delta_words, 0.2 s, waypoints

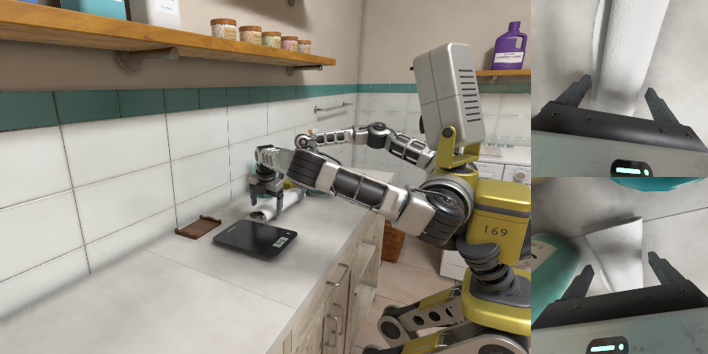R 96 421 1171, -22 97 -11, 84 14 -53, 96. L -2 421 1019, 0 97 24, 83 14 -54, 96. Base. Camera 463, 0 29 96, 100 1 0

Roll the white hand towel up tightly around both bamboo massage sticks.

R down 14 away 1 tipaway 0 L down 14 near 1 tipaway 0 B500500500
